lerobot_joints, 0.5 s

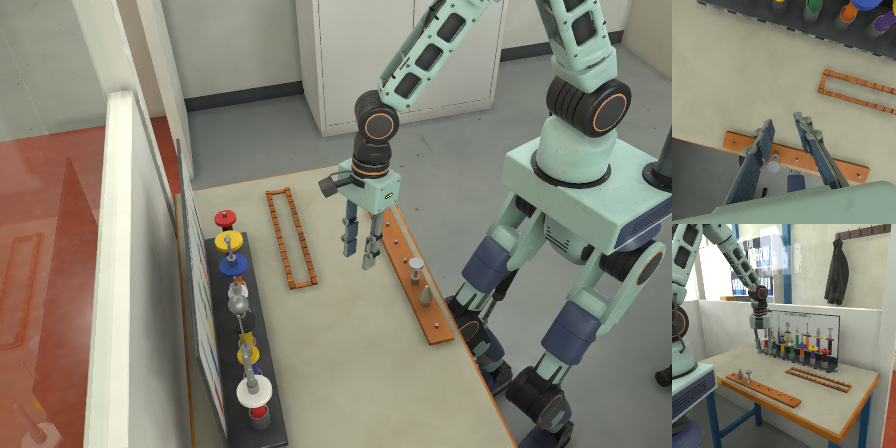R joints 7 23 -11 121 15 29 -40, 457 -110 139, 14 1 -99, 18 -98 1, 37. Torso joints 335. Base. Camera 922 559 946, -39 -63 -67, -83 56 -4
{"j1.pos": 7.1, "j2.pos": 22.8, "j3.pos": -10.7, "j4.pos": 121.5, "j5.pos": 14.7, "j6.pos": 29.2, "j7.pos": -39.5, "grip.pos": 27, "t1.pos": 334.9, "forward.pos": 0.0, "left.pos": 0.0, "turn_left.pos": 0.0}

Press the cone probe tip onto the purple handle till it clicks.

{"j1.pos": 0.7, "j2.pos": 15.8, "j3.pos": -8.1, "j4.pos": 138.5, "j5.pos": 15.1, "j6.pos": 18.8, "j7.pos": -35.0, "grip.pos": 27, "t1.pos": 334.8, "forward.pos": 0.1, "left.pos": -0.3, "turn_left.pos": 0.0}
